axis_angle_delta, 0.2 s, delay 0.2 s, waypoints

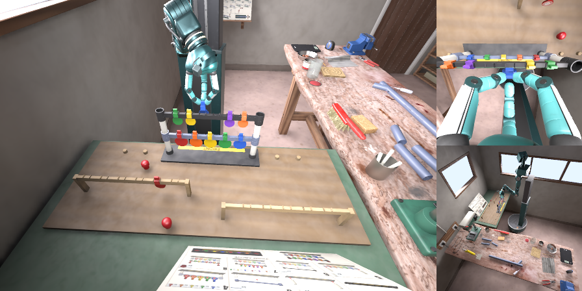R 351 146 265, 11 2 -99, -34 -94 -6, 12, tips 0 -15 152, 14 8 152, -10 6 150. Base. Camera 888 318 612, -69 -16 -71, -23 97 1

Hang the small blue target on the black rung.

position: 1.0 0.2 -1.6; rotation: 0.35 0.83 0.43 0.4; gripper: 0.0; thumb: 0.0 0.3 -0.1; index: -0.2 -0.4 -0.2; middle: 0.0 0.0 0.0
base: 0.1 0.0 0.0
